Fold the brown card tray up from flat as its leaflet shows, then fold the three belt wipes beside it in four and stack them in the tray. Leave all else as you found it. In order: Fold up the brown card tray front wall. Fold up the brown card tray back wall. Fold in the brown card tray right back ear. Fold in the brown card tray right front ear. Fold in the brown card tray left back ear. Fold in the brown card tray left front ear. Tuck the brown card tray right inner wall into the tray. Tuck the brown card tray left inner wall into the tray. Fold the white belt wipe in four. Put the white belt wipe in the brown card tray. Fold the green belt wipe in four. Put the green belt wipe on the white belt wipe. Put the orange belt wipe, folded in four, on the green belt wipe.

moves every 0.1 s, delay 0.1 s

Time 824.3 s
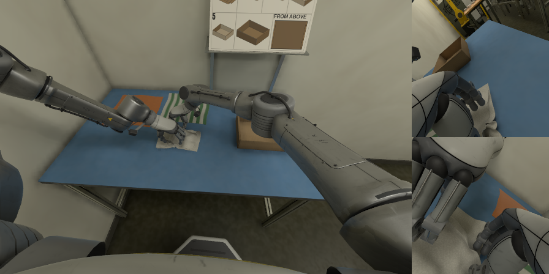C550 R465644390496600498400496508024t515531634i525571635m507570635r489571631e545567327 L461639363504600506400504499056t513485634i525413635m507413635r489413632e387529322 E505550

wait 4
R502498498
R502498497
R502498497
hold
hold
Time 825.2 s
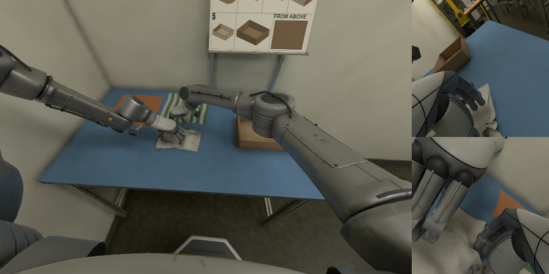C550 R465644390496600498400496508024t515531634i525571635m507570635r489571631e546567327 L461639363504600506400504499056t513485634i525413635m507413635r489413632e387529322 E505550

Rt500502500i500499500m500499500r500499500
R500499498t501505500i500496500m500495500r500496500
R500500498t501505500r500496500
R500500497t501505500i500496500m500495500r500496500
R500499498t501504500i500496500m500495500r500496500
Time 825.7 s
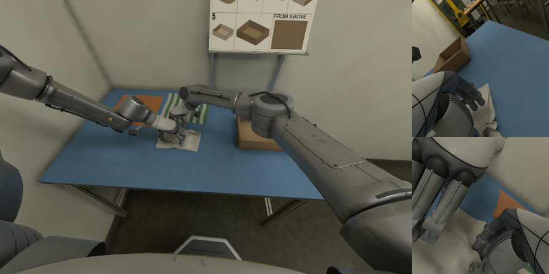C550 R465645390496600498400496508014t516536634i525567635m507565635r489567631e545567327 L461639363504600506400504499056t513485634i525413635m507413635r489413632e387529322 E505550

Rt501504500i500496500m500495500r500496500
Rt501504500i500495500m500495500r500496500
Rt501504500i500495500m500495500r500496500
Rt501504500i500495500m500495500r500496500
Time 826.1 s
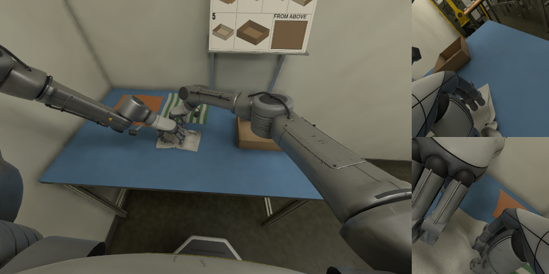C550 R465645390496600498400496508003t517541634i525561635m507559635r489562631e545567327 L461639363504600506400504499056t513485634i525413635m507413635r489413632e387529322 E505550

Rt501504500i500495500m500495500r500495500
Rt501505500i500495500m500494500r500495500
Rt501506499i500494499m500494499r500495500
Rt501503499i500493499r500495500
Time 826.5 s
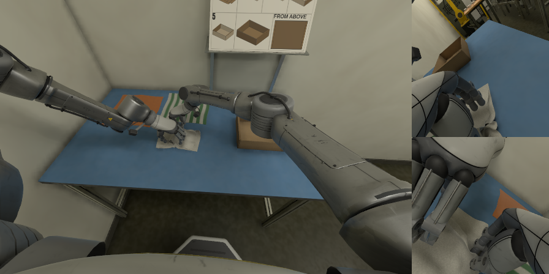C550 R465645390496600498400496508000t517540636i526557636m507556637r489556631e545567327 L461639363504600506400504499056t513485634i525413635m507413635r489413632e387529322 E505550

Rt502513496i498493498m499494497r500496500
Rt503522492i497490496m499492496
Rt504529489i496487494m499490495
Rt504529489
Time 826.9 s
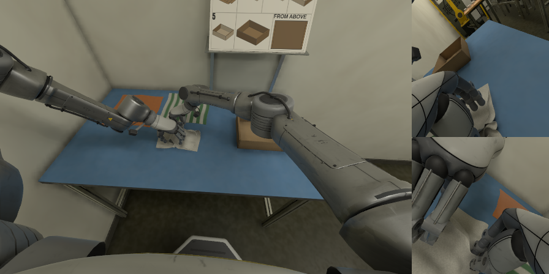C550 R465645390496600498400496508000t517541635i525555636m507555637r489552631e545567327 L461639363504600506400504499056t513485634i525413635m507413635r489413632e387529322 E505550

Rt503528489
Rt503528489
R501498498t503528489
R501495497t503528489 L501498498
R501492497t503528489 L501496497501500500500
R502488497500500499500t503528489 L501495497501501500500
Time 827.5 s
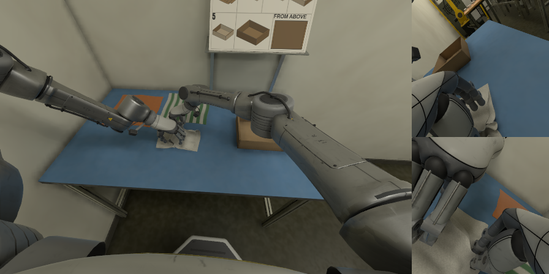C550 R465644390496600498400496508000t517542635i526556636m507556637r489552631e546566327 L461639362504600507400504499056t513485634i525413635m507413635r489413632e386529322 E505550

R502485497t503528489e499489502 L502494496501501500500
R502485497500500499500t503528489i496485494 L501494496502501501500
R502485497t503528489 L501494496502501501500
R502485497501500499500t503528489 L501495497502501501500
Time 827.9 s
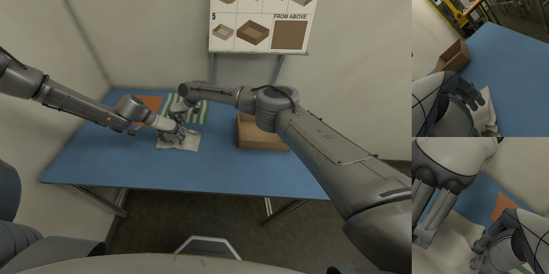C550 R465638390497600498400497508000t517542636i525556636m507556637r489552631e548561329 L461637361503600509400503501056t513485634i525413635m507413635r489413632e386527321 E505550

R502485497t503528488m498489494 L502495497
R502484497500501499500t503528488 L502494496501502500500
R501485497t503528488 L501494496502502500500
R501485497t503528489 L501494496
